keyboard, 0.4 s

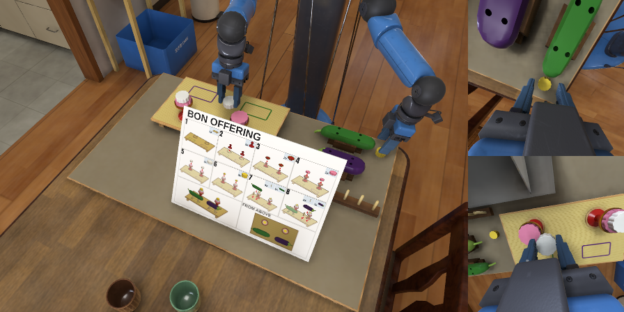R -37 698 734, -7 99 -15, -91 0 41, 39. L 438 813 647, -17 99 3, 18 0 98, 46. Base. Camera 1595, -3 80 60, 100 3 0

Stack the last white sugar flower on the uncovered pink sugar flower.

R> d24 f7 s27 x4
